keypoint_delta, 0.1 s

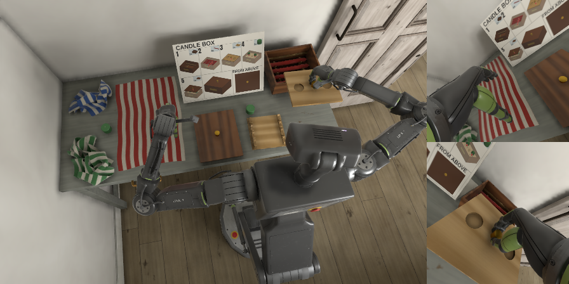R 444 1072 704, -1 100 4, -29 -4 96, 10, tips 15 32 124, 24 57 126, 6 57 125, -10 43 56, -22 42 51. L -178 1009 483, 0 100 0, 18 0 -98, 96, tips 15 12 123, 21 -106 124, 4 -106 125, -13 -107 122, -28 -104 102. Base. Camera 2052, -2 93 36, 100 2 0

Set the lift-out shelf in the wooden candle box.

R489499525498500509503500490t502516495i498490496m500493496r500500501l501500500 L500500500500500499500500499 B500500500
